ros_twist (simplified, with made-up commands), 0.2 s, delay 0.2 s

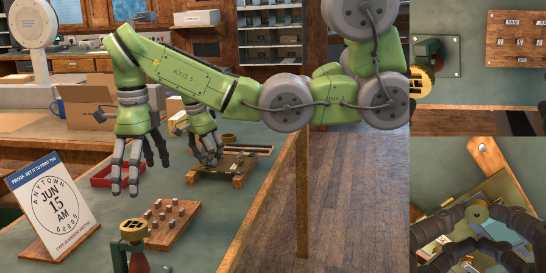R 491 -140 65, -13 -18 -97, 83 -56 0, 19, tips 19 -18 147, 18 17 146, -18 6 143, -18 -8 143. L 483 285 185, 0 0 -100, 0 -100 0, 126, tips 18 74 147, 18 -74 147, -18 -74 147, -18 74 147. Base. Camera 55 1064 535, 33 -89 -30, -94 -33 -7

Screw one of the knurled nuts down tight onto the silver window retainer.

right_twist: {linear: {x: 0.037, y: -0.002, z: 0.002}, angular: {x: 0.03, y: -0.02, z: 2.20}}
right_gripper: {position: 0.025}
right_thumb: {thumb_x: 0.000, thumb_y: -0.009, thumb_z: 0.001}
right_index: {index_x: 0.000, index_y: 0.009, index_z: 0.001}
right_middle: {middle_x: 0.000, middle_y: 0.014, middle_z: 0.001}
right_ring: {ring_x: 0.000, ring_y: -0.015, ring_z: 0.001}
left_twist: {linear: {x: 0.000, y: 0.000, z: 0.000}, angular: {x: 0.00, y: 0.00, z: 0.00}}
left_gripper: {position: 0.126}
left_thumb: {thumb_x: 0.000, thumb_y: 0.000, thumb_z: 0.000}
left_index: {index_x: 0.000, index_y: 0.000, index_z: 0.000}
left_middle: {middle_x: 0.000, middle_y: 0.000, middle_z: 0.000}
left_ring: {ring_x: 0.000, ring_y: 0.000, ring_z: 0.000}
cmd_vel: {linear: {x: 0.000, y: 0.000}, angular: {z: 0.00}}
